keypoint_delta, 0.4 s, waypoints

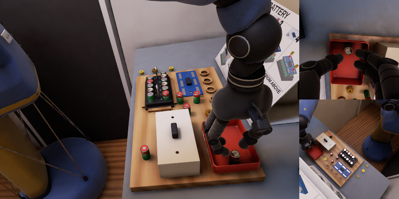R 139 418 305, 0 100 0, -100 0 -1, 26, tips 0 -25 177, 15 23 178, -15 23 178. Base. Camera 515, -9 64 76, 99 15 0

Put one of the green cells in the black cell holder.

R439477633502500500493499497t500500500i500499500m500500500 B500500500
